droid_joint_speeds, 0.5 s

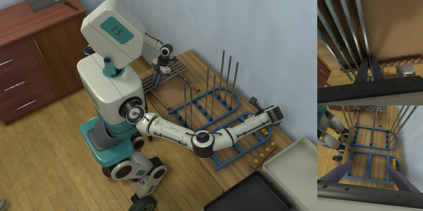R joints 109 68 -107 60 129 -97 -92, 476 -444 958, 2 54 -84, 100 -4 -1, 128. L joints 84 38 -105 96 105 -84 58, 356 174 744, -42 -2 -91, 5 -100 0, 15. Torso joints 287. Base. Camera -246 -1008 2189, 29 56 -78, 84 -54 -8

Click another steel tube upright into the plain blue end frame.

[0.00, 0.00, 0.00, 0.00, 0.00, 0.00, 0.00, 0.00, 0.04, 0.01, 0.03, 0.03, 0.03, -0.04, 0.02, 1.00, 0.000, 0.000, 0.000, 0.000]
